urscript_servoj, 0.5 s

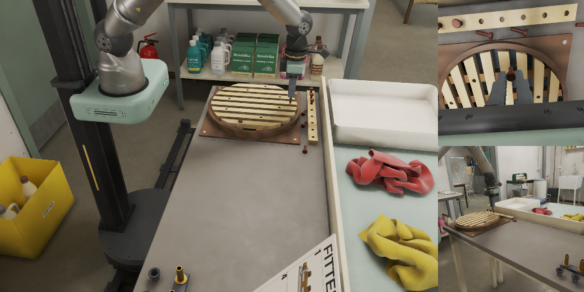R joints 8 42 22 96 -20 46 22, 589 71 114, 1 0 -100, 0 -100 0, 13. Torso joints 549. Base. Camera 545 -972 703, -15 77 -62, 98 17 -2
servoj([0.1399, 0.7289, 0.3762, 1.6681, -0.3509, 0.8062, 0.3902])
rq_move(225)
set_torso([0.549])
set_base([0.000, 0.000, 0.0000])

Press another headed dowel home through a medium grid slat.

servoj([0.2772, 0.5816, 0.3885, 1.9960, -0.3656, 0.6326, 0.3494])
rq_move(254)
set_torso([0.550])
